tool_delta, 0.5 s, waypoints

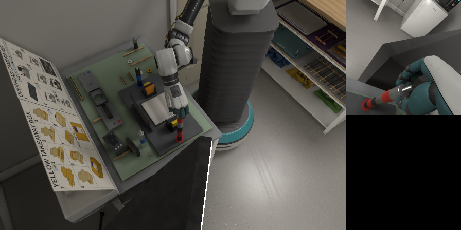R 22 877 560, 1 100 0, 37 0 -93, 15, tips 10 31 123, 25 60 124, 6 63 124, -10 43 56, -22 42 51. Base. Camera 1948, -1 85 53, 100 1 0

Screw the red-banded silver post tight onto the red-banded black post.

R500500500500500501504t501498500i500503500m500503500r500500500l500500500 B500500500
